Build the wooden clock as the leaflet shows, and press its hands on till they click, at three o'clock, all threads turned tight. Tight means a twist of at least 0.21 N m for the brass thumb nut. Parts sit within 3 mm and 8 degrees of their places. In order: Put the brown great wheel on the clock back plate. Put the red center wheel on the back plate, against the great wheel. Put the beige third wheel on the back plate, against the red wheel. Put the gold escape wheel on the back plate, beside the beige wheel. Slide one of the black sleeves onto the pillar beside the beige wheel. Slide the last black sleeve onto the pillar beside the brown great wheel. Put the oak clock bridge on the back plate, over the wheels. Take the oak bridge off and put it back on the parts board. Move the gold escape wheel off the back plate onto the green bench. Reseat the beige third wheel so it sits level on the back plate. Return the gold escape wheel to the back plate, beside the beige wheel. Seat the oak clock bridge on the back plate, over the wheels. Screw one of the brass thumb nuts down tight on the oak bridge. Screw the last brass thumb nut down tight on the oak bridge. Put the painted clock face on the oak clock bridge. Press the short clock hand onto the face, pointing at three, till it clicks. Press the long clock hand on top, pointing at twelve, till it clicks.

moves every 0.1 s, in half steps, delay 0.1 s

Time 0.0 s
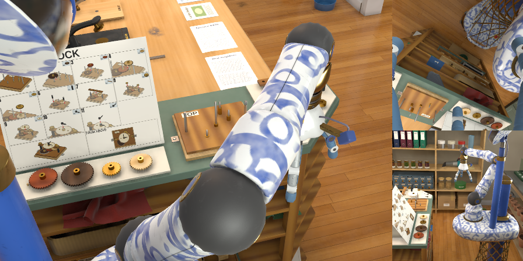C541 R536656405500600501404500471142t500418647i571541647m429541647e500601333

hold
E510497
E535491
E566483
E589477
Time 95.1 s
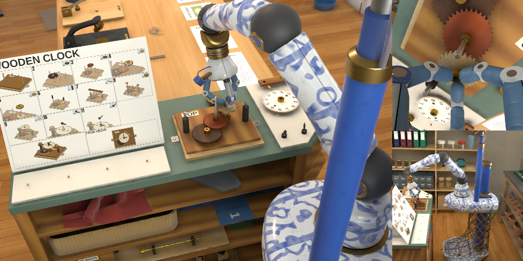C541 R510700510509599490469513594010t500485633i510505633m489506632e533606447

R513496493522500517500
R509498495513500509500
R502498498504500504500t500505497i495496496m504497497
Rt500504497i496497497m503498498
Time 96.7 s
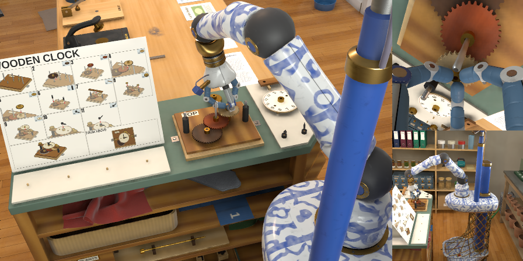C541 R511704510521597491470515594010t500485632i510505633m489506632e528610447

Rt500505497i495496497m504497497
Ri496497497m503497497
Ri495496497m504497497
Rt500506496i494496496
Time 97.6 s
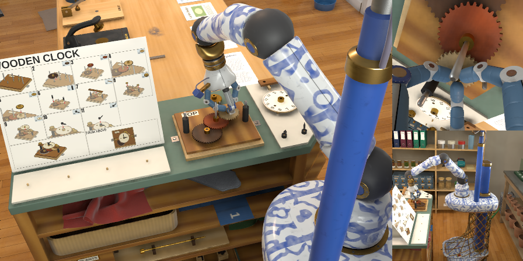C541 R511706510521597491470515594011t500484633i510505632m489505632e528611447

R500480500t500497500i503502500m497502500
R500466500500498500500t500495500i507504500m494503500
R500454504500488504500t500493500i509506500m492505500
R497448512501478506500t500495500
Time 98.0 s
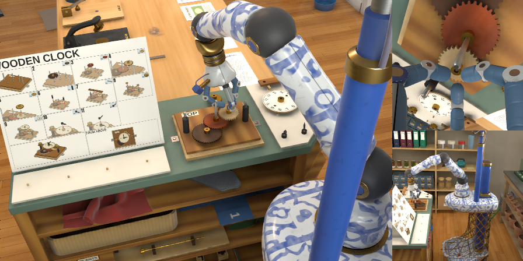C541 R511701510521597492468515594020t500480633i515508632m485508632e530608446

R493454523501474506500m496503501
R490468535501472508500
R487484545501468508500
R486496551501466510500
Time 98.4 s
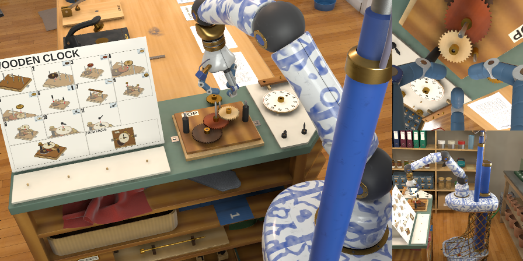C541 R509692516516599497448511585032t500476633i521512633m479512633e533608448

R484510551501466510500
R486520551501464510500
R485526547499464512500e498528534
R487534547499464512500
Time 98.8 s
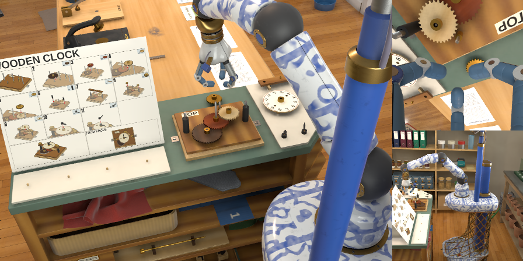C541 R505695528509600500427506568032t500476633i521512633m479512633e533613456

R487544547499464512500
R487550545499466510500
R490550535499478508500
R494542521500490504500
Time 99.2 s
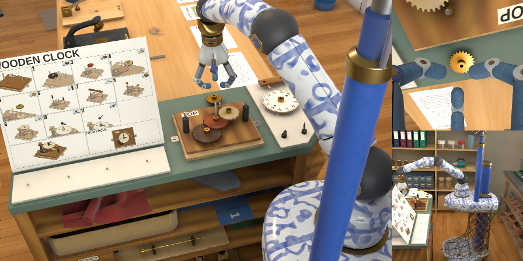C541 R503703536502600500413502549032t500476633i521512633m479512633e533620464

R497522510
hold
hold
hold
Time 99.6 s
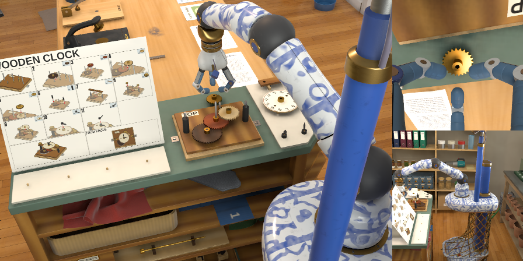C541 R502709539501600500411501545032t500476633i521512633m479512633e533624467

hold
R500514500t500506500i496498500m505497500
R502528498
R502532498i496498500
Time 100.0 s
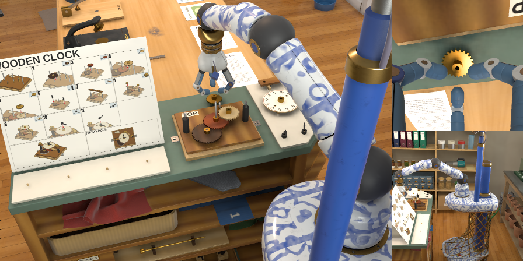C541 R502712539501600500411501545025t500480633i519511633m482510633e533625468

R500526500t500504500i496498500m505497500
R500518500t500503500i496498500m505497500
R500512500t500503500i496498500
Rt500504500i496497500m505497500
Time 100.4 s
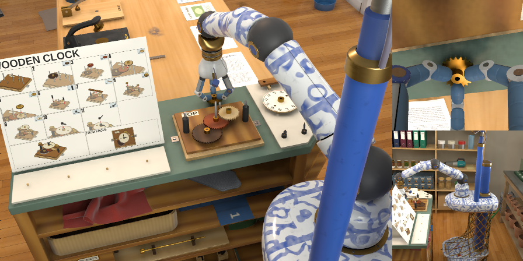C541 R502716539501600500411501545016t500484633i515509633m487507633e532626468

Rt500504500i496497500m505497500
R500500500t500500499i499500500m501500500
Rt500501498i497499497m503498497
Rt500504496i494497495m506497494
Rt500506497i492496495m507496494
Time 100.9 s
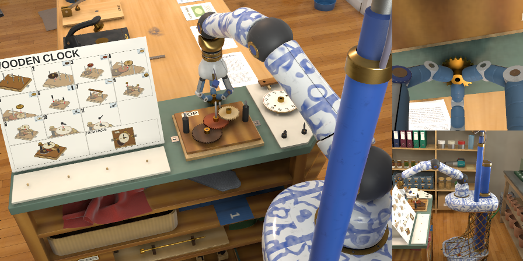C541 R502717539501600500411500545013t500485633i513507633m489506633e532627469

Rt500505497i493496496
hold
R500488500
R500474500
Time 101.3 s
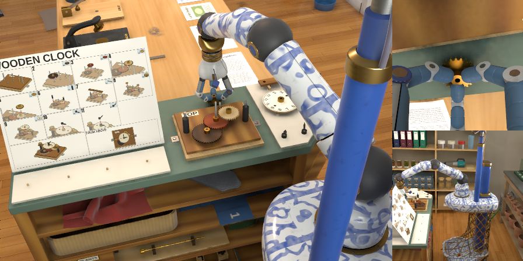C541 R502717539501600500411501545011t500486632i512507632m490506632e532626468

R502454498500506500500
R500438496500512500500
R501434492500516500500
R502438486500518500500
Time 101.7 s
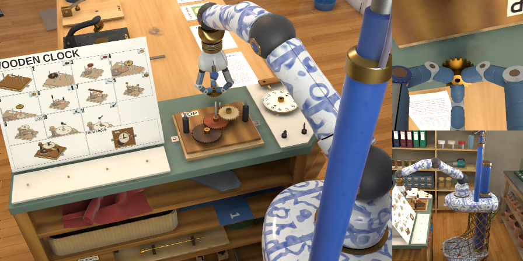C541 R502708539500600500413500549011t500486632i512507632m490506632e533623467

R504448480500518500500
R505458474500518500500
R505468468500516500500
R506476460500516500500
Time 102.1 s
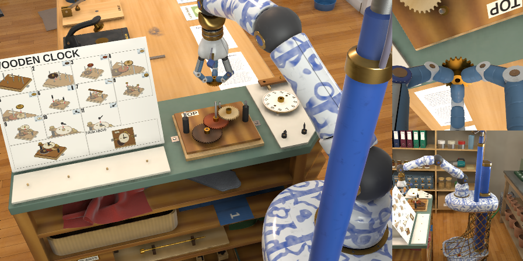C541 R502695534500600500421500562011t500486632i512507632m490506632e535615460

R508486449498516500500
R510496441498516500500
R510506445500514500500
R507512454500510500500
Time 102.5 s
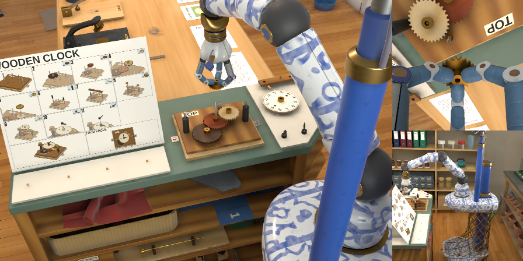C541 R504693524500600500428500570011t500486632i512507632m490506632e537608453

R503522472e494492481
R502528486
R500520496
R502504498
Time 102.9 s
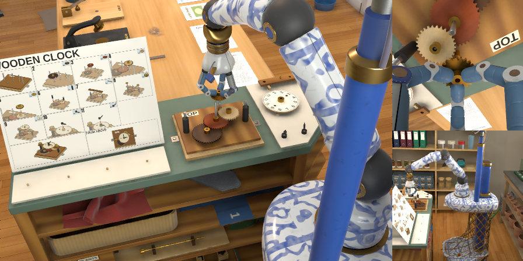C541 R505699517500600500431500573011t500486632i512507632m490506632e536605448

hold
R500498500
R500500500
R500506500
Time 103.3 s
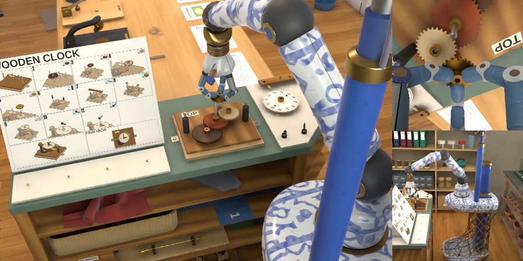C541 R505699517500600500431500573011t500486632i512507632m490506632e536605448

R502512498
R502518498
R500522500
R500522500
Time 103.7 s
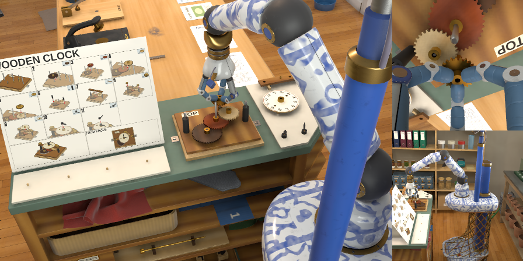C541 R506702517500600500431500573011t500486632i512507632m490506632e536606449

R500520500t500504498i493496495m506496496
hold
R500502500
hold
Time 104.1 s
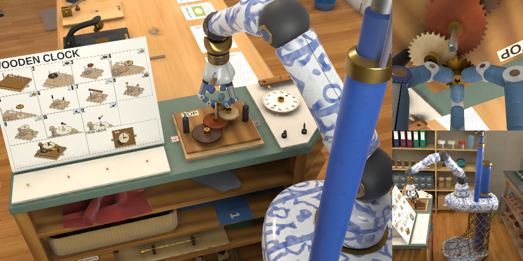C541 R505705517500600500431500573011t500486632i512507632m489506632e535607450

hold
Rt500502499i496498498m503498498
Rt500500499i499500500m501500500
R500496500t500499500i501500500m499500500
R500492500t500498500i502501500m499501500
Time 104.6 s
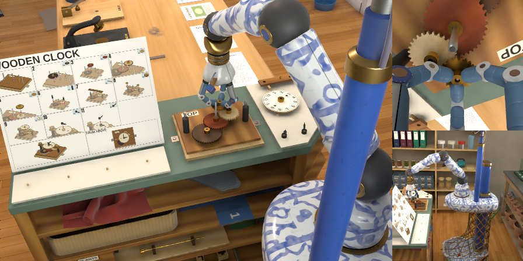C541 R505705517500600500431500573013t500485632i512507633m489506633e535607450

R502482500t500498500i502501499m498501499
R502468500t500497499i502501499m498501499
R504452502500504500500t500492500i507504500m491505500
R509444507500508500500t500487501i512507500m487508500
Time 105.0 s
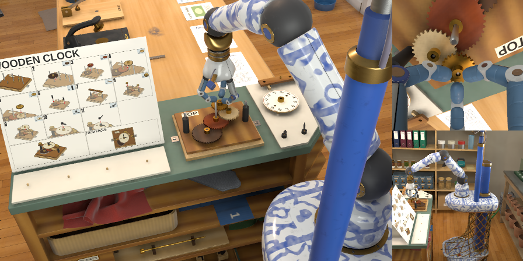C541 R506700517500600500432500573018t500482632i515508632m487507632e537605448

R524462517500510500500t500485504i515509505m484510504
R541486529500510500500m488508505
R562506545498514500500
R580516557500520500500t500498501
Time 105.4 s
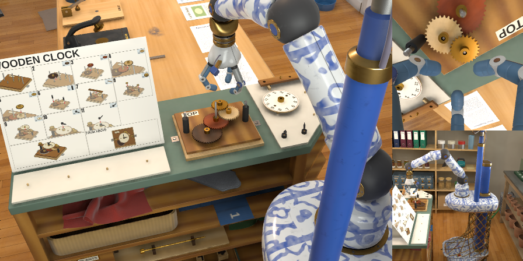C541 R511693521500600500437500577049t500467635i528516635m472516635e539604449

R591520566500524500500
R595520569500526500500
R599522569500528498500
R597522569502526498500
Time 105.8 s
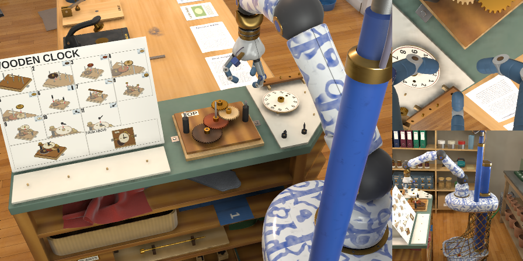C541 R530697535500600499451500587054t500465636i530517637m469518637e544609459

R597520569502526500500e524542555
R595520569502524500500
R590524564502520500500
R580526557502516500500
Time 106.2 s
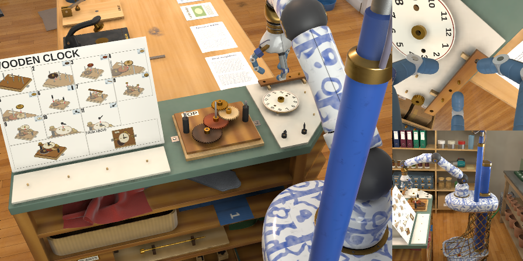C541 R554703552500600500471500596054t500465636i530517637m469518637e552621475

R558524541500510498500
R534522524
R513514511502500500500
hold
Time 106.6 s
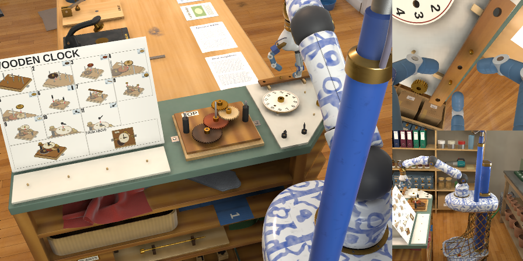C541 R564708559501600499477501597054t500465636i530517637m469518637e557627481

hold
hold
hold
R497510506
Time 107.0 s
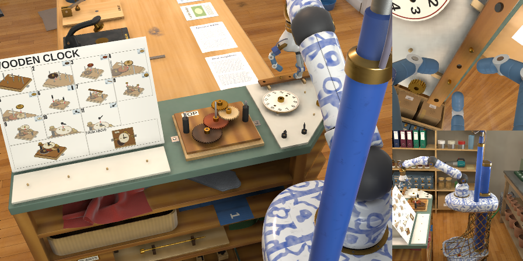C541 R565708560500600500476500597054t500465636i530517637m469518637e557627481

R495522511
R496528514500498500500
R497528510
R498526504
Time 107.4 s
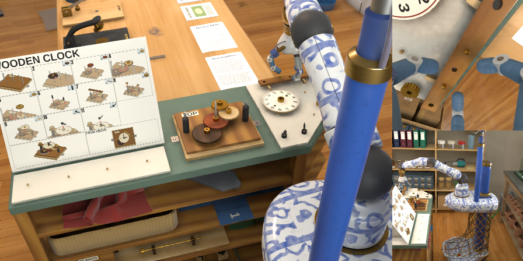C541 R564713562500600500476500597054t500465636i530517637m469518637e557632483

R500522500
R500512500
R500504500
hold
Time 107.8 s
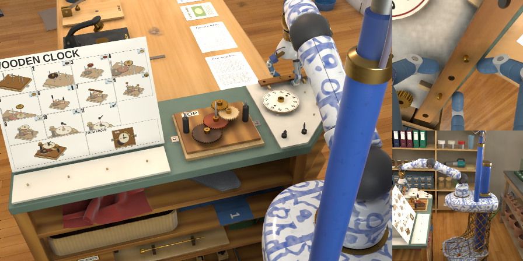C541 R564717562500600500476500597054t500465636i530517637m469518637e557633484

hold
Rt500506496i496498496m504497495
hold
Rm504498496
Rt500501499i497498499m503498499
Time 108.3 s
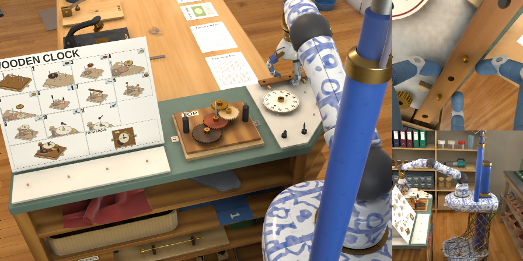C541 R564717562500600500476500597045t500471633i527516633m473515633e557633484

Rt500499500i495497500m504498500
Rt500499500m504498500
Rt500501500i495497500m504497500
Rt500502500i495497500m504497500
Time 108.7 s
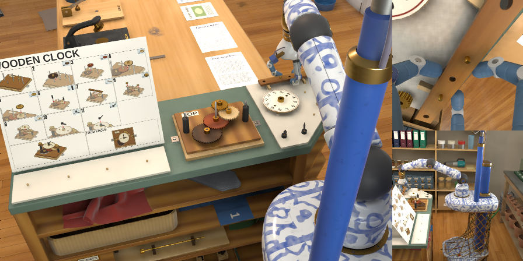C541 R564717562500600500476500597040t500470633i523513633m477514633e557633484

Rt500504500i495497500m504497500
Rt500501500i500500499m505497500
Ri501500499
Rm505497499
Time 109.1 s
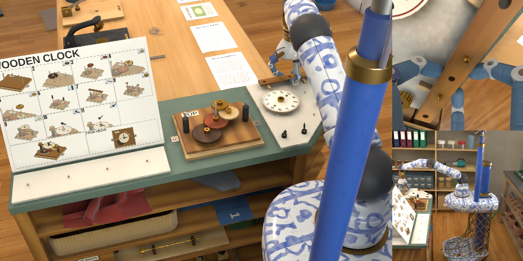C541 R564717562500600500476500597034t500471633i520512633m481512633e557633484

Rt500504498i496497498m502498498
Rt500507497i492495496m504496496
Rt500509496i489493494m507495494
Rt500509496i492494496m507494495
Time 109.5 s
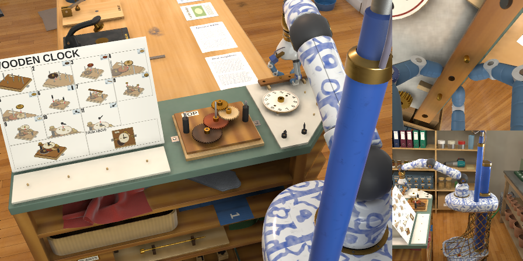C541 R564717562500600500476500597031t500471633i518511632m483511632e557633484

R500492500i494494497m507494496
R500480500
R496464496t500509496
R489446489
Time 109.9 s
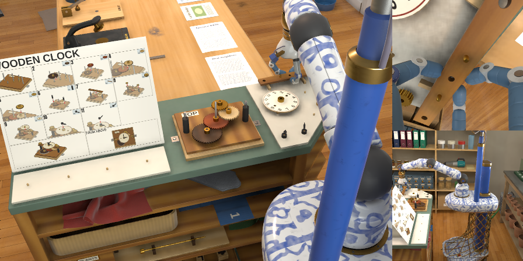C541 R564714562500600500476500597025t500472633i513510630m487510630e557631483

R471440473
R451446452
R431450436
R419450427
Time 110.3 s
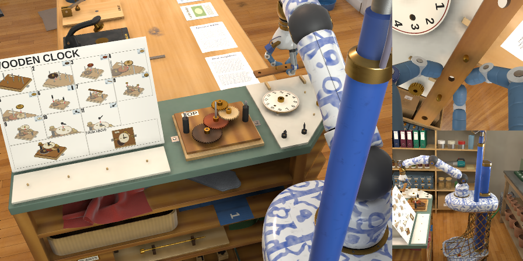C541 R555702555500600500476500597025t500472633i513510630m488511630e552619473

R414452422e457442429
R410456420498502500500e462450427
R408464418e470456428
R409476416
